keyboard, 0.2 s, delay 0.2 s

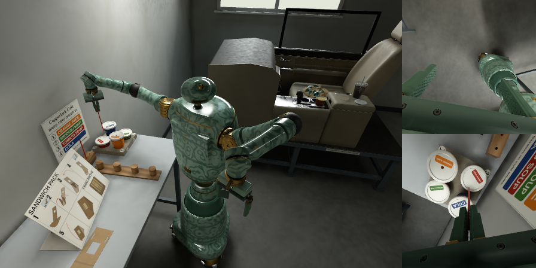R -660 770 1337, 0 100 1, -88 0 -48, 5. L 117 701 554, 0 100 0, -73 0 68, 110. Base. Camera 1072, 0 58 81, 100 -1 0

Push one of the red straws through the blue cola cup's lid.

R> d2 r2 w28 e4 z2
